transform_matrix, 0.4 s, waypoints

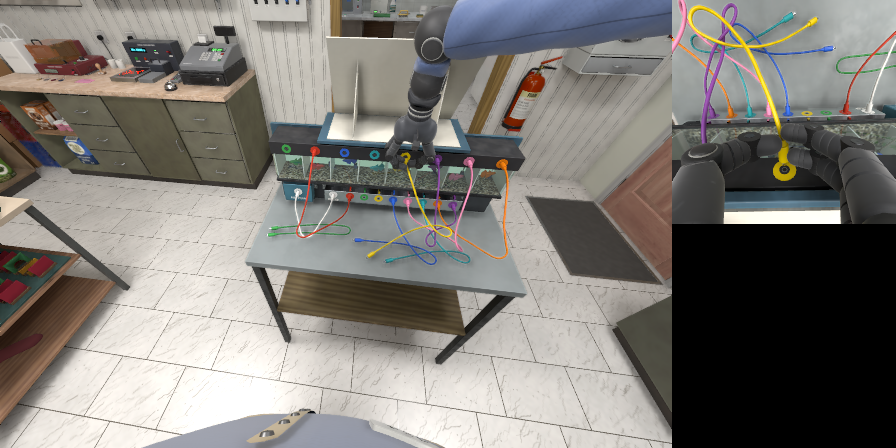R 835 -123 250, 18 -1 -98, 10 99 1, 1, tips 0 -14 159, 15 5 161, -15 15 161. Base. Camera 137 5 707, 68 9 -73, 13 -99 0
matrix: -0.978 0.103 0.182 0.835 0.103 0.995 -0.013 -0.123 -0.183 0.006 -0.983 0.250; gripper: 0.001; thumb: 0.000 -0.014 0.159; index: 0.015 0.005 0.161; middle: -0.015 0.015 0.161
base: 0.000 0.000 0.000

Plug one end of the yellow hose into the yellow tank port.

matrix: -0.972 0.103 0.211 0.848 0.102 0.995 -0.016 -0.122 -0.212 0.006 -0.977 0.249; gripper: 0.000; thumb: 0.000 -0.005 0.154; index: 0.015 -0.003 0.156; middle: -0.015 0.005 0.156
base: 0.000 0.000 0.001
